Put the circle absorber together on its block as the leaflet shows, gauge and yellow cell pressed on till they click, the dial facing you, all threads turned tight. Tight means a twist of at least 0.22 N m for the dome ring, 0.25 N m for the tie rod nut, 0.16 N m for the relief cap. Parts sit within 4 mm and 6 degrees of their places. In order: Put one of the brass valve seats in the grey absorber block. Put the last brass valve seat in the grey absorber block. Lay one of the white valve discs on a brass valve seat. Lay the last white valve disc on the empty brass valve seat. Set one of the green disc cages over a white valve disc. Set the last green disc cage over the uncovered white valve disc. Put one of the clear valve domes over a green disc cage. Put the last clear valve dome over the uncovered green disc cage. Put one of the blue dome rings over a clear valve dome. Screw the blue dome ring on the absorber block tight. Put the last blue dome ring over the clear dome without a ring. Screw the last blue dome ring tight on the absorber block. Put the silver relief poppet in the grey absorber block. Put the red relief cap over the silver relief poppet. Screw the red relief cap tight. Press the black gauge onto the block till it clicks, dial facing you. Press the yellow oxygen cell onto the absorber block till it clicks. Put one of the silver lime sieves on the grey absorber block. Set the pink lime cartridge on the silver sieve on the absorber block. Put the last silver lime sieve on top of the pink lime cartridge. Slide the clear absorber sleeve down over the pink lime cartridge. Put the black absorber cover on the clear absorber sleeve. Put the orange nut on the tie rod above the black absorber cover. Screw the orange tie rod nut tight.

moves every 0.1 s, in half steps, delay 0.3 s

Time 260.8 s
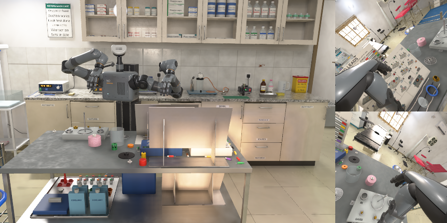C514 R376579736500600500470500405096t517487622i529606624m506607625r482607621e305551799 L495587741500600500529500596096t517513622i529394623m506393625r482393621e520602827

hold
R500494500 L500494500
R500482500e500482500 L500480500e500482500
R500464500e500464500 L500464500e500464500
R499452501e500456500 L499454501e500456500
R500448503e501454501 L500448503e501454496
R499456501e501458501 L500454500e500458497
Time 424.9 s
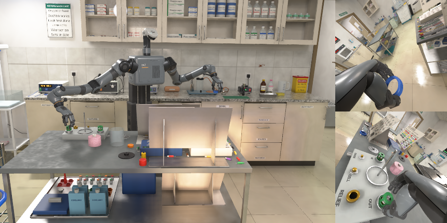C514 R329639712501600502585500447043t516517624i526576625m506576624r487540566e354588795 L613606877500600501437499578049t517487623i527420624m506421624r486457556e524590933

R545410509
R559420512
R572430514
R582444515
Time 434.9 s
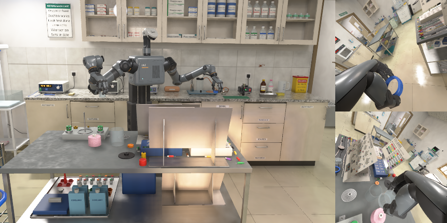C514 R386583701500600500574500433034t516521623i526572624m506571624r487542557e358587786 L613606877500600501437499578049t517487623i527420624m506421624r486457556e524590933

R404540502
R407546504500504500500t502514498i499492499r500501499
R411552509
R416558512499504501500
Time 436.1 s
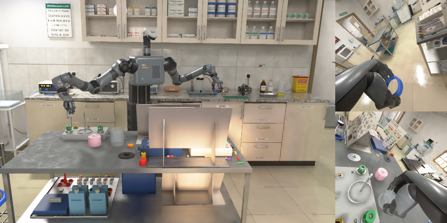C514 R333619708501600500569500427034t517521624i526571625m506571624r486543556e353590798 L613606877500600501437499578050t516487623i527420624m506421624r486457556e524590933

R496522507 Li500508499m499509498
Li500508499m499509498
Li500508499m499509498
Li500508499m499508498
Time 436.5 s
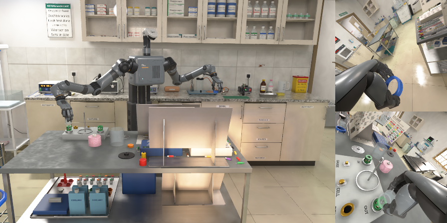C514 R328633712500600501568500427034t517521624i526571625m506571624r486543556e355593802 L613606877500600501437499578050t516487623i527421624m506421624r486457556e524590933

R500500500 Li500508499m499508498
R500510500 Li500508499m499508498
R503518500 Li500508499m499508498
R503520500499500499500 Lt502483498i500508499m499508498
R500518500 Li500508499m499508498
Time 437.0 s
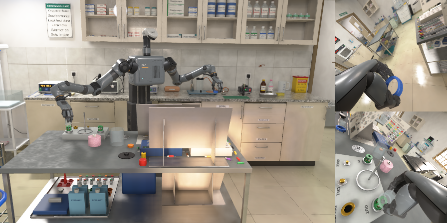C514 R328634712500600501568501427034t517521624i526571625m506571624r486543556e355594802 L613606878500600501437499578049t516487623i527421624m506421624r486457556e524590933

R500518500 Li500508499m499508498
R500518500 Li500508499
R500520500
R501520499
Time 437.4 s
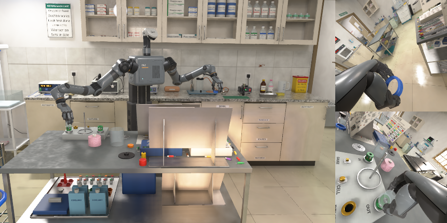C514 R329638712501600500568500427034t517521624i526571625m506571624r486543556e356595802 L613606878500600501437499578049t516487623i527421624m506421624r486457556e524590933

R501518499
R500516500
R499510501
hold
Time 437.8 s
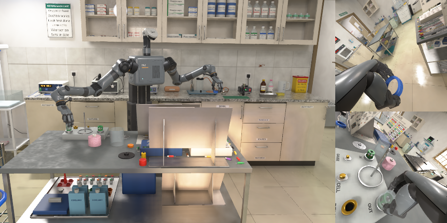C514 R329642712501600500568500427034t517521624i526571625m506571624r486543556e357595802 L613606877500600501437499578049t516487623i527421624m506421624r486457556e524590933

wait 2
Rt501511498i500494499m500495499
Rt500504500i500498500m500498500
Rt500499500i500501500m500501500
Rt500499500i500501500m500501500
Rt500498500i500502500m500502500
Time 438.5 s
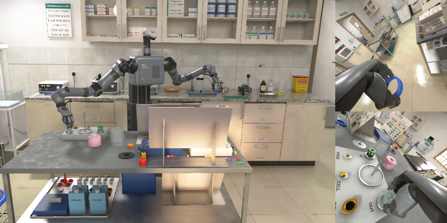C514 R329643712501600500568500427036t517520624i526572625m506571625r486543556e357596802 L613606878500600501437499578049t516487623i527421624m506421624r486457556e524590933

Rt500498500i500502500m500502500
Rt500495500i501506500m500506500r500499502
Rm500506500r500499505
Rr500499505
Rr500499505
Rr500499505
Rr500499504
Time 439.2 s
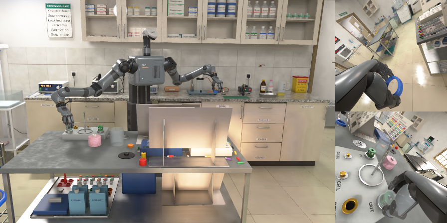C514 R329643712501600500568500427048t517514624i526579625m506578625r487542560e357596802 L613606877500600501437499578049t516487623i527421624m506421624r486457556e524590933

R500496500r500499503
R500480500
R500458500
R507436502
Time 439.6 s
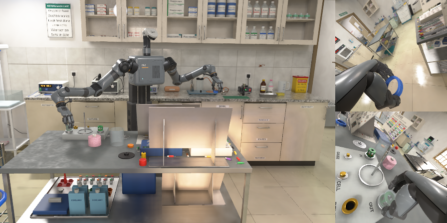C514 R329643712501600500568500427049t517514624i526579625m506579625r487541565e357596802 L613606877500600501437499578049t516487623i527421624m506421624r486457556e524590933

R514418503501498499500
R528408506501496499500
R541406508500496500500m500501500
R555412511500496500500 Lt503483498i500508499m499508498
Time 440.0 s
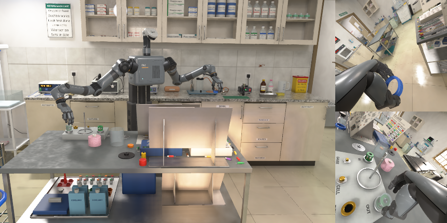C514 R330632712500600500568500427049t517514624i526579625m506579625r487540566e355594803 L613606877500600501437499578049t516487623i527421624m506421624r486457556e524590933

R569422514501496499500
R580438517501496499500
R590452518500496500500i500501500
R600468520500494500500
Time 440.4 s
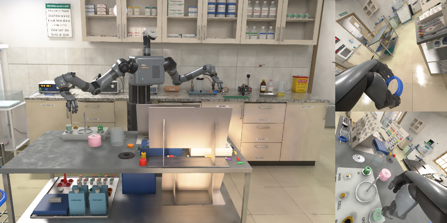C514 R340613714500600500570500429050t517514624i526579625m506580625r487540566e353593806 L613606878500600501437499578049t517487623i527421624m506421624r486457556e524590933

R603480520 Lt501483498i500508500m499508499
R606492520500496497500
R606502520500496497500
R606508520501494499500
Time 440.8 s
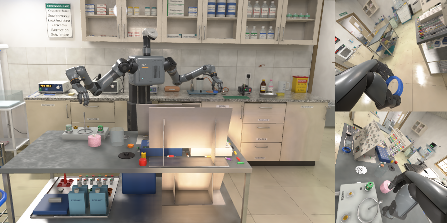C514 R360603719499600500573501431050t517514624i527580625m506580625r487540566e356597810 L613606878500600501437499578050t518487623i527420624m506422624r486457556e524590933

R603514520t500499500m500501500
R603520520500496497500
R603522520499496499500 Lt500484498i500508499m499508498
R602526521500496500500
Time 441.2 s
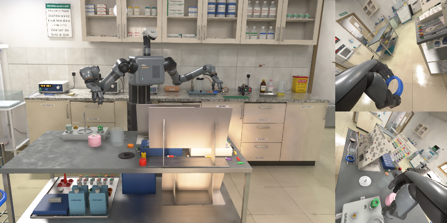C514 R383604723499600500575501434050t517514624i527580625m506580625r487540566e360602813 L613606878500600501437499578050t518487623i527420625m506421625r486457556e524590933

R602530521500496500500
R600532520500496497500e524518502
R599534518500496497500i500501500e525518498
R599536518499496499500e523516495
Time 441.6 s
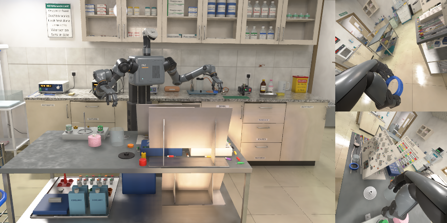C514 R403608727499600500576501435051t517513624i527580625m506581625r487540566e363604814 L613606878500600501437499578049t517487623i527420625m506421625r486457556e524590933

R597538520500496500500e523514495
R597540520500496500500e527514490 Li501508499m499508498
R594542520499496499500e528516489
R594544520499496499500e533520488 Li501508499m499508498
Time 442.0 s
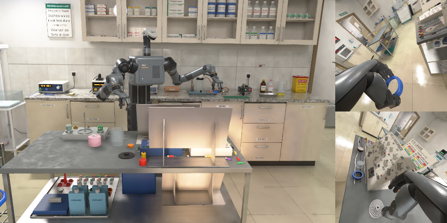C514 R426616731500600500578501438052t517513624i527581625m506581625r487540566e367608814 L613606877500600501437499578049t517487623i527420625m506421625r486457556e524591933

R593544518499496499500t500499500m500501500 Li501508499m499508498
R595546517500496500500 Li501508499m499508498
R593546518500496500500 Li501508499m499508498
R593548518499494499500 Li501508499m499508498
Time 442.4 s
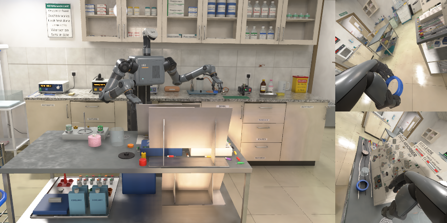C514 R450627736499600500580501440052t517513624i527581625m506581625r487540566e376613810 L613606878500600501437499578049t517487623i527420625m506421624r486457556e524591933

R593550518i500501500 Li501508499m499508498
R592550520500496500500 Li501508499m499508498
R587548518500496500500 Li501508499m499508498
R576544515499496499500 Li501508499m499508498
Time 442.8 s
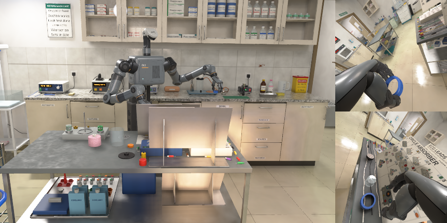C514 R470638740499600500582501443053t517512624i527581625m506582625r487540566e387616806 L613606877500600501437499578049t517487623i527420625m506421624r486457556e524591933

R562536512499496499500 Li501508499m499508498
R534518506 Li501508499m499508498
Li501508499m499508498
R497502500 Li501508499m499508498
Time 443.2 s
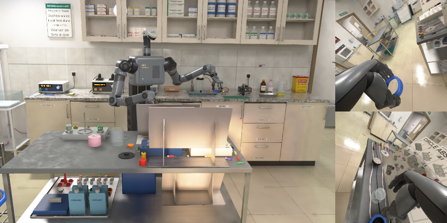C514 R489648744498600500584501446053t517512624i527582625m506582625r487540566e397619804 L613606877500600501437499578049t517487623i527420624m506421624r486457556e524591933

Li501508499m499508498
R497504500 Li501508499m499508498
R497518500 Li501508499m499508498
R496534501501498499500 Li501508499m499508498
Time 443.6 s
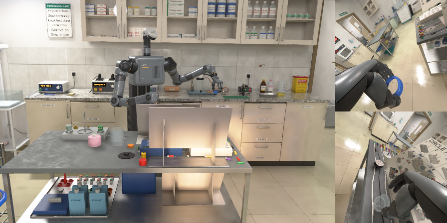C514 R492649744499600499584501446053t517512624i527582625m506582625r487540566e398619804 L613606878500600501437499578049t517487623i527420624m506421624r486457556e524591933

R497540500 Li501508499m499508498
R499536499 Li501508499m499508498
R500522500 Li501508499m499508498
Li501508499m499508498
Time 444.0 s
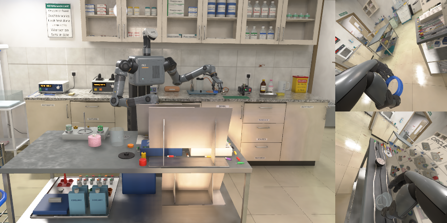C514 R491654744499600500585500447053t517512624i527582625m506582625r487540566e397619805 L613606878500600501437499578049t517487623i527420624m506421624r486457556e524591933

Li501508499m499508498
Rt500502500i500497500m500497500 Li501508499m499508498
Rt500505500i500495500m500495500 Li501508499m499508498
Rm500495500 Li501508500m499508499
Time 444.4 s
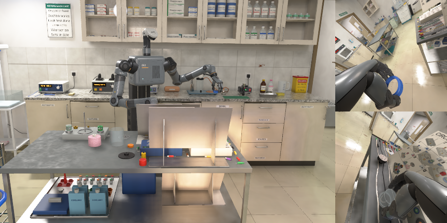C514 R491658744500600500585500447053t517512624i527582625m506582625r487540566e397619806 L613606878500600501437499578049t517487623i527420624m506421624r486457556e524591933

Rt500504500i499495500m500495500 Li501508500m499508499
Rt500504500i499494500m500495500 Li501508499m499508498
Rt500504500i499494500m500495500 Li501508499m499509498
Rt500505500i499494500m500495500 Li501508499m499509498
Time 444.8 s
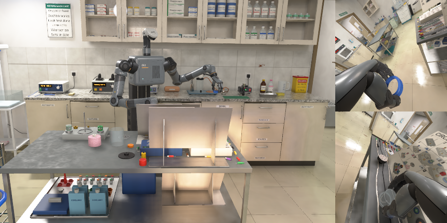C514 R491658744500600500585500447044t517517624i526577625m506576625r487540566e397619806 L613606877500600501437499578050t517487623i527420625m506421625r486457556e524591933

Rt500500499i500499500m500494500 Li501508499m499508498
Rm500494500 Li501508499m499508498
Rt501507499i500496499m500498499 Li501508499m499508498
Rt501513498i499493498m500498498r500500498 Li501508499m499508498
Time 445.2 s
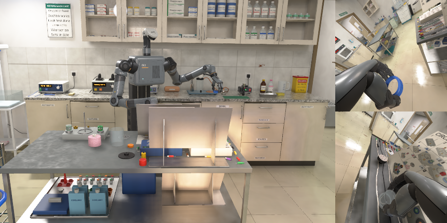C514 R491658744500600500585500447037t516518624i526572625m506571625r487540566e397619806 L613606878500600501437499578049t517487623i527420624m506421624r486457556e524591933

Rt501511499i500495499m500499499r500500497 Li501508499m499508498
Rt501511499i500495499m500497499 Li501508499m499508498
Ri500494499m500496499r500500497 Li501508499m499508498
Rr500500497 Li501508499m499508498
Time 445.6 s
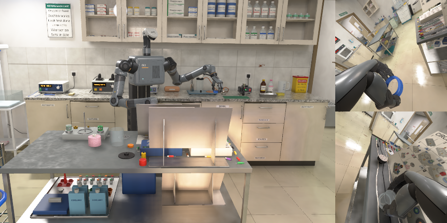C514 R491658744500600500585500447035t516519623i526571625m506570625r487540565e397619806 L613606878500600501437499578049t517487623i527420624m506421624r486457556e524591933

Rt501511498 Li501508500m499508498
Rr500500497 Li501508500m499508498
R500496500t501512498i499493499 Li501508499m499509498
R497476500m500495498r500501497 Li501508499m499509498
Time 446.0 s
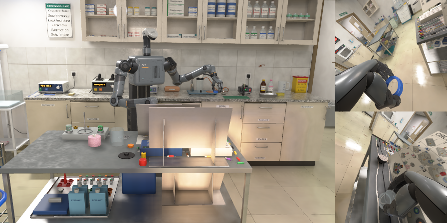C514 R491658744500600500585500447035t516520624i526571625m506570625r487540561e397619806 L613606878500600501437499578050t517487623i527420624m506421624r486457556e524591933

R492450497 Li501508499m499509498
R479426493e496496493 Li501508499m499508498
R465412490501500501500r500501499 Li501508499m499508498
R446414485t501513497i499492498 Li501508499m499509498
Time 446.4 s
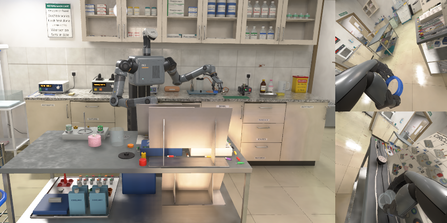C514 R490653744500600500585500447034t516520624i526571625m506570624r487541558e396619805 L613606878500600501437499578049t517487623i527420625m506421624r486457556e524591933

R431424481t502514497m500494498r500501499 Li501508499m499509498
R418436476503500500500r500501499 Li501508499m499508498
R408448475 Li501508499m499508498
R403462472 Li501508499m499508498
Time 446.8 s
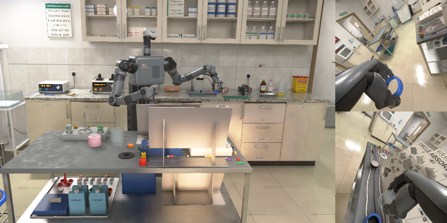C514 R479634741500600500585500447034t516520623i526571625m506570624r487542557e391617802 L613606878500600501437499578049t517487623i527421624m506421624r486457556e524590933

R400472472 Li501508499m499508498
R399480470 Li501508499m499508498
R399488470e462486521 Li501508499m499508498
R399494470e467488521 Li501508499m499508498
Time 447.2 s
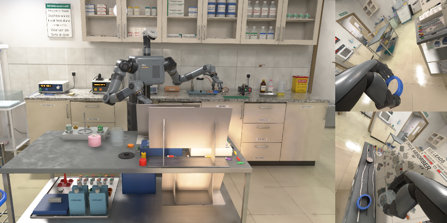C514 R458625735500600501585501447034t516520623i526571625m506570624r486543556e380613804 L613606878500600501437499578049t517487623i527420624m506421624r486457556e524590933

R399498470 Li501508499m499508498
R397504469501500501500 Li501508499m499508498
R397508469503500500500 Li501508499m499508498
R396512470 Li501508500m499508498
